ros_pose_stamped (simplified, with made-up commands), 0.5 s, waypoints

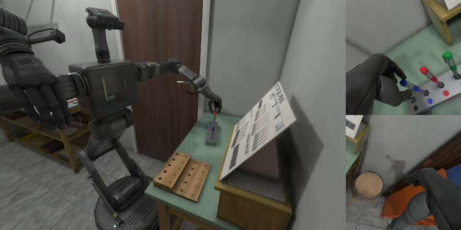R 369 -361 437, 0 0 -100, 100 0 0, 96, tips 15 -12 123, 21 106 124, 4 106 125, -13 107 122, -28 104 102. L 415 488 154, 7 3 -100, -93 -37 -7, 12, tips 14 -27 125, 15 -66 125, 6 -43 74, -10 -40 66, -22 -39 60. Base. Camera 797 -464 589, -56 72 -42, 79 61 -2
right_pose: {position: {x: 0.3688, y: -0.3614, z: 0.4367}, orientation: {x: -0.707, y: -0.707, z: 0.000, w: 0.001}}
right_gripper: {position: 0.0960}
right_thumb: {thumb_x: 0.0149, thumb_y: -0.0121, thumb_z: 0.1231}
right_index: {index_x: 0.0211, index_y: 0.1057, index_z: 0.1242}
right_middle: {middle_x: 0.0039, middle_y: 0.1063, middle_z: 0.1253}
right_ring: {ring_x: -0.0125, ring_y: 0.1067, ring_z: 0.1216}
right_little: {little_x: -0.0282, little_y: 0.1044, little_z: 0.1022}
left_pose: {position: {x: 0.4150, y: 0.4881, z: 0.1535}, orientation: {x: -0.826, y: 0.562, z: -0.021, w: 0.030}}
left_gripper: {position: 0.0122}
left_thumb: {thumb_x: 0.0145, thumb_y: -0.0274, thumb_z: 0.1247}
left_index: {index_x: 0.0150, index_y: -0.0658, index_z: 0.1253}
left_middle: {middle_x: 0.0063, middle_y: -0.0435, middle_z: 0.0745}
left_ring: {ring_x: -0.0102, ring_y: -0.0401, ring_z: 0.0659}
left_little: {little_x: -0.0217, little_y: -0.0393, little_z: 0.0597}
base: {forward: 0.0000, left: 0.0000, turn_left: 0.000}

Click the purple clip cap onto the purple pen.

left_pose: {position: {x: 0.4152, y: 0.4882, z: 0.1537}, orientation: {x: -0.826, y: 0.562, z: -0.021, w: 0.030}}
left_gripper: {position: 0.0000}
left_thumb: {thumb_x: 0.0154, thumb_y: -0.0378, thumb_z: 0.1236}
left_index: {index_x: 0.0161, index_y: -0.0565, index_z: 0.1244}
left_middle: {middle_x: 0.0062, middle_y: -0.0434, middle_z: 0.0745}
left_ring: {ring_x: -0.0103, ring_y: -0.0403, ring_z: 0.0652}
left_little: {little_x: -0.0215, little_y: -0.0394, little_z: 0.0598}
base: {forward: 0.0001, left: 0.0001, turn_left: 0.000}
